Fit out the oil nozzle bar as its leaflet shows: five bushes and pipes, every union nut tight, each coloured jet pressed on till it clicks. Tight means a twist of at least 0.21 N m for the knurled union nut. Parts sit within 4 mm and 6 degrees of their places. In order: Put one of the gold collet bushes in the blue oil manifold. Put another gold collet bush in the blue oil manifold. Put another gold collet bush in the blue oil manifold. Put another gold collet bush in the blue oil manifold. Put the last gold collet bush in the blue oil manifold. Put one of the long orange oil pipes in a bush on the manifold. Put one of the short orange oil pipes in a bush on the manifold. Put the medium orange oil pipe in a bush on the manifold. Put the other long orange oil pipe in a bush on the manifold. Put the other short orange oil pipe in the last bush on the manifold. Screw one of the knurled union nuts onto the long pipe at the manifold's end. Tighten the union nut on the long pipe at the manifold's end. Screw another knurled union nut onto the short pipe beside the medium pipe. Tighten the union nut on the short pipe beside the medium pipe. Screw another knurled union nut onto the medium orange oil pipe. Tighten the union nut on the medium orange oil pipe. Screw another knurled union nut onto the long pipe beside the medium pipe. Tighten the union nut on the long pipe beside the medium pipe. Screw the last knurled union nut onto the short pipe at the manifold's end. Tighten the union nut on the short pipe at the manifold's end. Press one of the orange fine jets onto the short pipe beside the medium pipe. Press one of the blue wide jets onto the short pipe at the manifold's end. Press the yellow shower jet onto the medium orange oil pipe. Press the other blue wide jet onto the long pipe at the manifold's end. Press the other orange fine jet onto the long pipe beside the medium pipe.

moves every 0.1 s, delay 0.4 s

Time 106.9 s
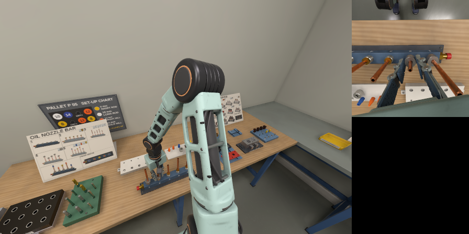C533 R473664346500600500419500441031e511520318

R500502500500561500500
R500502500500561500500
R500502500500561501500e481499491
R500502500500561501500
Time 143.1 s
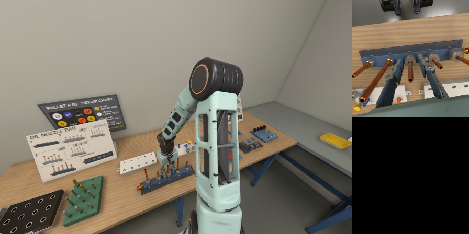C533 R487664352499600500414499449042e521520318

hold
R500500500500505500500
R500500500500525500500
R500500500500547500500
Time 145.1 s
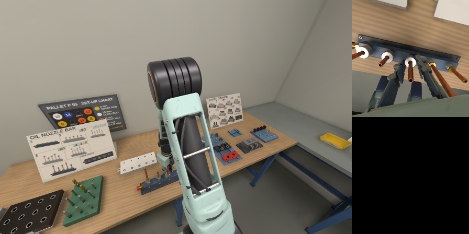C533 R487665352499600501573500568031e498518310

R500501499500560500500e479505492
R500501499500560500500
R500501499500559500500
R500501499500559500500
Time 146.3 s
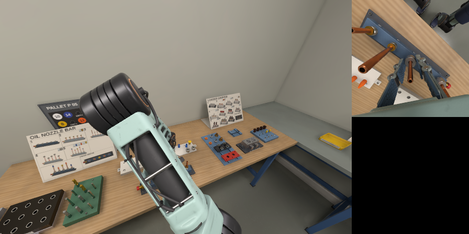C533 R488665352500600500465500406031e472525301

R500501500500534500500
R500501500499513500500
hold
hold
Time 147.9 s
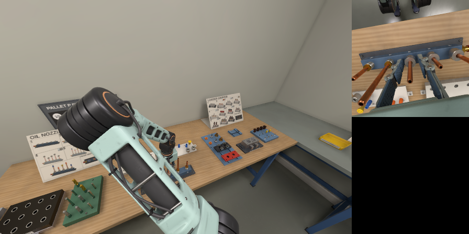C533 R488665351500600500417500444042e463531297

R500499500500440500500
R499500500500440500500
R500500500500441500500
R500500500500441500500
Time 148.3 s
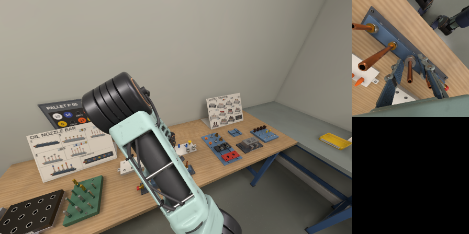C533 R488665351500600500492500400042e473525301

R500500500500440500500
R500500500500441500500
R500500500499440500500
R500500500499441500500
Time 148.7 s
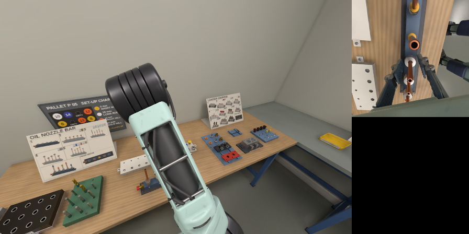C533 R488665352500600500573500432042e482521304

R500500500500441500500e515497506
R500500500500442500500
R500500500500441500500
R500500500500441500500
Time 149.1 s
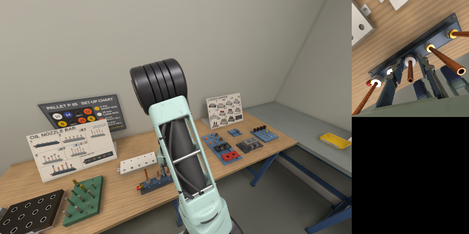C533 R487665352500600500599500516042e491519308

R500500500500440500500
R500500500500441500500
R500500500500441500500
R500500500500441500500
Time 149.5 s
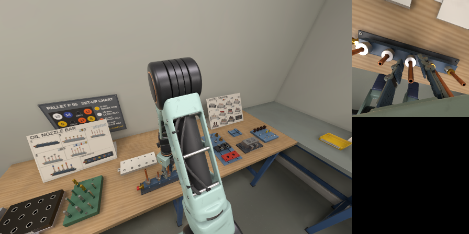C533 R487665352500600500550500587042e498518310

R500500500500441500500
R500500500500441500500e515501505
R500500500500440500500
R500500499500440500500
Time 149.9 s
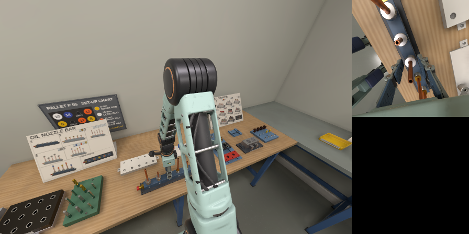C533 R487665352500600500453499588042e507518314

R501500500500440500500
R500500500500441500500
R500500500500445500500
R500500500500466500500
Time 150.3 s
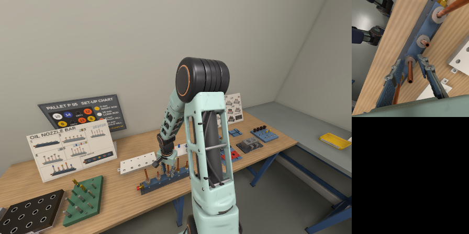C533 R487665352500600500404499529042e513518316

R500500500500488500500
hold
R500500500500500500500
hold
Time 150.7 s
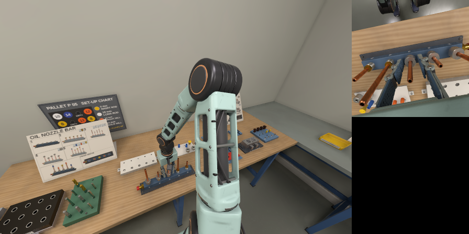C533 R487665351500600500413500450042e521520319

R500500500500500500460
R500500500500500500460
R500500500500500500460
hold
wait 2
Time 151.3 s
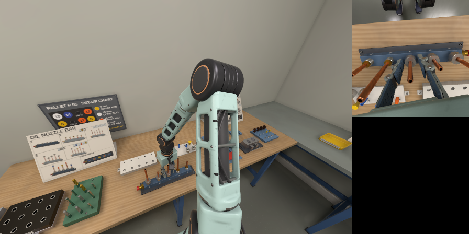C533 R487665352500600500416500446042e522520319

R500500500500505500500
R500500500500525500500
R500500500500547500500
R500500500500558500500
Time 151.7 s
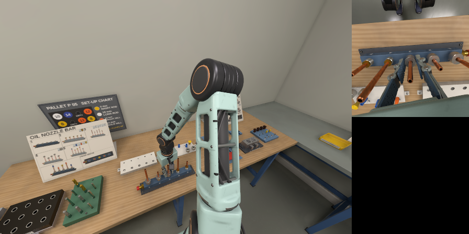C533 R487665352500600500416500446030e522520319

R500500500500559500500
R500500500500559500500
R500500500500560500500
R500500500500559500500
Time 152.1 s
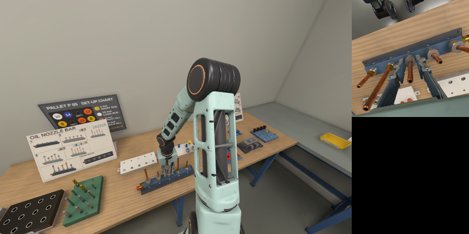C533 R487665352500600500402500480030e519520318

R500500500500559500500
R500500500500558500500
R500500500500558500500
R500500500500559500500
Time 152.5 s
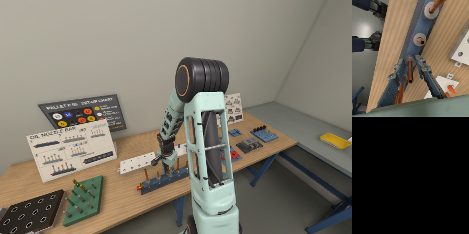C533 R487665352500600500423500564030e511518315

R501500500500559500500e480500493
R500500500500559500500
R500500499500559500500
R500500499500559500500
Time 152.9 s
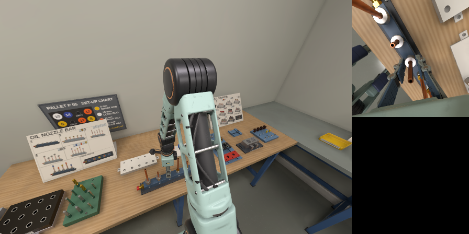C533 R487665352499600500500500600030e504518313

R500500499499560500500
R500500499499559500500
R500500499500558500500
R500500499500559500500
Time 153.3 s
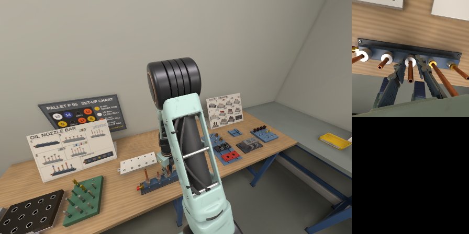C533 R487665352499600501578500563030e496518310

R500500499500559500500
R500500499500559500500
R500500499500559500500e478508492
R500500499500559501500
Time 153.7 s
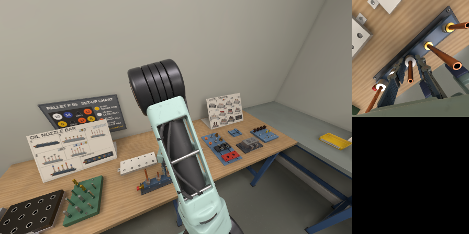C533 R488665352500600500598500478030e489519307

R500500499500559500500
R500500499500559500500
R500500500500559500500
R500500500500559500500
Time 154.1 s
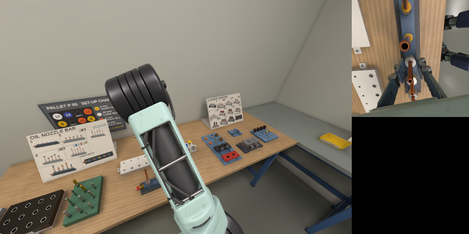C533 R488665352500600500544500410030e480522304

R500500500500560500500e474515490
R500501499500562500500
R500501499500557499500
R500500500499535500500
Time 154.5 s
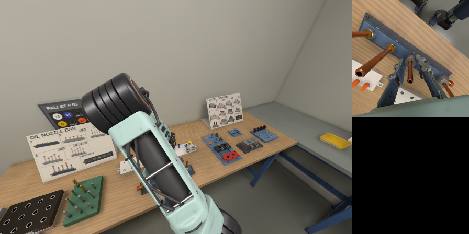C533 R488665352500600500458500409030e472526301

R500500500500514500500
hold
hold
R500501499500500500513
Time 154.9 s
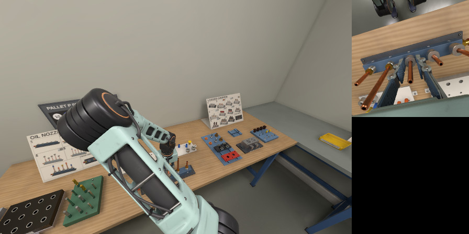C533 R488666352500600500404500472031e462532297

hold
hold
hold
hold
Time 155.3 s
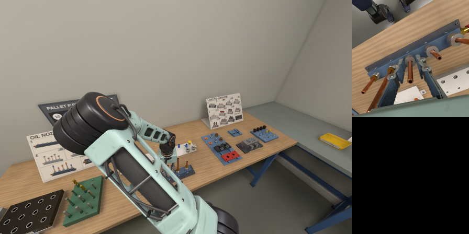C533 R488666352500600500401500484031e461533297

hold
R500495506
R498488515
R498483524500491500500
R500481531500474500500
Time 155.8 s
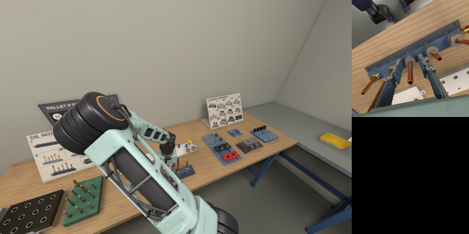C533 R488666351500600500401500484044e461533297

R508483537500459500500
R516489539500450500500
R523494538500446500500
R527499536501445500500e527502532
